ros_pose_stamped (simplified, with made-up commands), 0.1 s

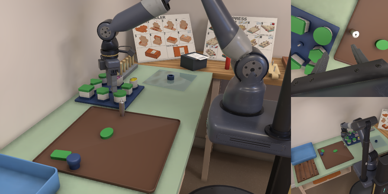R 564 98 115, 0 0 -100, -66 75 0, 64. Base. Camera 112 972 537, 30 -85 -44, -94 -33 0
pose: {position: {x: 0.5642, y: 0.0979, z: 0.1154}, orientation: {x: 0.350, y: -0.937, z: 0.002, w: 0.000}}
gripper: {position: 0.0641}
base: {forward: 0.0000, left: 0.0000, turn_left: 0.000}

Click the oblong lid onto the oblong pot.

pose: {position: {x: 0.5671, y: 0.1496, z: 0.1156}, orientation: {x: 0.305, y: -0.952, z: 0.002, w: 0.001}}
gripper: {position: 0.0535}
